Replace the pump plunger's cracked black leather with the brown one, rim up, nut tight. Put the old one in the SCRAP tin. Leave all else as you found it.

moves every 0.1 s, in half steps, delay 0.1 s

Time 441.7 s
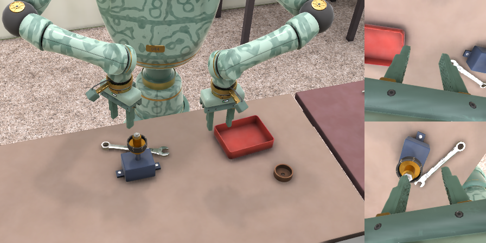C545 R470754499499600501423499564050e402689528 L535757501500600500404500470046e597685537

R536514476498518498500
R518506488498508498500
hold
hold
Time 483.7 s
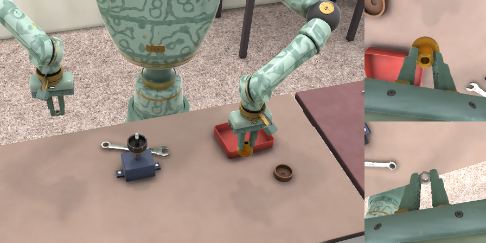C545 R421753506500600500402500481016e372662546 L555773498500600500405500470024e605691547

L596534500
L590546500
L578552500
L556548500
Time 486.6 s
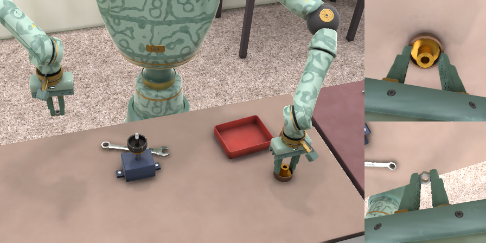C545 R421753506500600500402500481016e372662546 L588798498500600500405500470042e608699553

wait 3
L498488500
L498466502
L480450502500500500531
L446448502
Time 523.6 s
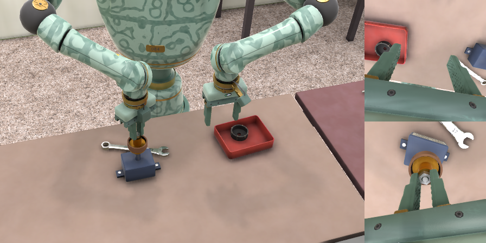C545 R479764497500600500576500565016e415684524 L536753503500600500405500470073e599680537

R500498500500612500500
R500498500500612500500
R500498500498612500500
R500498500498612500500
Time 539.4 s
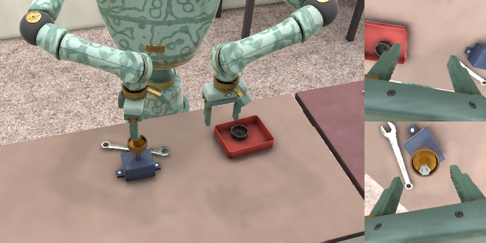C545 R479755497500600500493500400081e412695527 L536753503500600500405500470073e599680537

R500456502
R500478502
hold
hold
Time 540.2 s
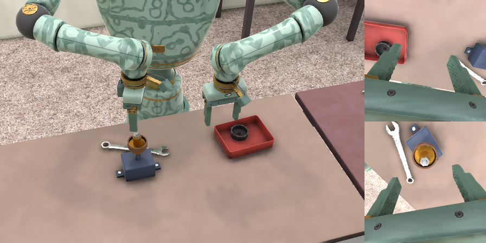C545 R479747497500600500493500400080e411689526 L536753503500600500405500470073e599680537

hold
hold
hold
hold
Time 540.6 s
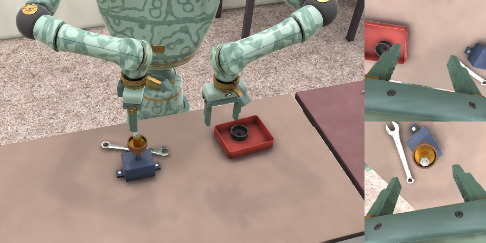C545 R479747497500600500493500400080e411689526 L536753503500600500405500470073e599680537

done
